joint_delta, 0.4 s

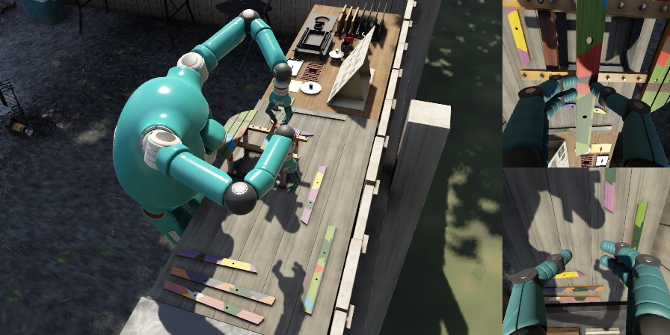R joints 87 57 -66 113 90 -91 87, 419 -137 952, 0 1 -100, 97 -23 0, 38, tips 0 -28 146, 12 27 146, -12 27 146. L joints 106 79 -95 123 -79 74 -132, 377 239 954, -5 1 -100, -97 25 5, 16, tips 0 14 143, 12 -19 146, -12 -19 146. Torso joints 470. Base. Camera 459 -1289 2134, -10 72 -69, 99 11 -2

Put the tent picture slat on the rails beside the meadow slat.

R501499500500500499502501t500500500i500500500m500500500 L500502500501500499499485t500471481i500522492m500522492 B506485499
